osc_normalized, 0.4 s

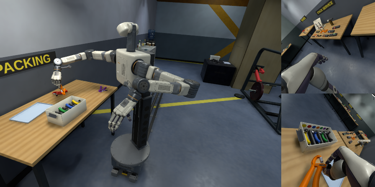R 554 -414 185, 6 -4 -100, 31 95 -2, 5, tips 15 32 125, 16 59 126, 7 44 65, -10 43 58, -22 41 53. L 400 480 303, 0 1 -100, -100 -8 0, 96, tips 15 12 123, 21 -106 124, 4 -106 125, -13 -107 122, -28 -104 102. Base. Camera 688 1000 767, -55 -71 -44, -81 58 7

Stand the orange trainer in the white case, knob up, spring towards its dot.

[-0.042, 0.425, 0.129, -0.026, -0.229, 0.366, 1.00, 0.000, 0.000, 0.000, 0.000, 0.000, 0.000, 0.000, 0.000, 0.000, 0.000, 0.000, 0.000, 0.000, 0.000, 0.000, 0.000, 0.000, 0.000, 0.000, 0.000, 0.000, -1.00, 0.000, 0.000, 0.000, 0.000, 0.000, 0.000, 0.000, 0.000, 0.000, 0.000, 0.000, 0.000, 0.000, 0.000, 0.000, 0.000, 0.000, 0.000]
